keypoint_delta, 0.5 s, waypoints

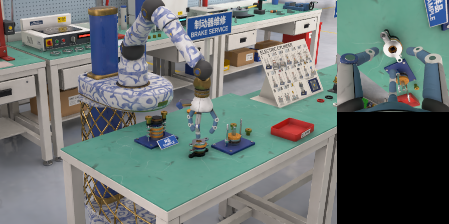R 135 747 1780, 0 100 0, 29 0 96, 70, tips 0 -43 146, 37 21 147, -38 21 146. Base. Camera 848, 0 35 94, 100 -1 0

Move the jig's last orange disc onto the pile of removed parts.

R599454553498501496501501505t500500500i500500500m500500500 B500500500
